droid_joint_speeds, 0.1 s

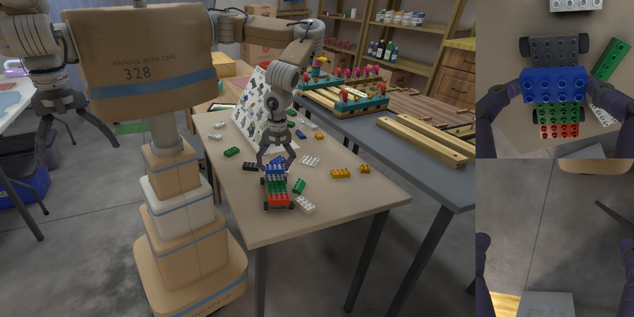R joints -42 144 58 125 -67 29 84, 316 -260 307, 0 0 -100, 0 100 0, 126, tips 0 -74 146, 0 74 147. L joints 88 36 -108 105 -72 -8 37, 353 261 90, 0 0 -100, 52 86 0, 57, tips 0 36 146, 0 -37 146. Torso joints 531. Base. Camera 934 -206 604, -73 41 -54, 51 86 -3

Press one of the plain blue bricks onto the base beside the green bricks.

[0.04, -0.03, 0.02, 0.09, 0.00, 0.00, 0.06, 0.00, 0.000, 0.000, 0.000, 0.000, 0.000, 0.000, 0.01, 0.03, 0.00, 0.09, -0.01, -0.03, 0.06, 0.67, 0.000, 0.000, 0.000, 0.000, 0.000, 0.000, 0.000, 0.003, 0.000, 0.00]
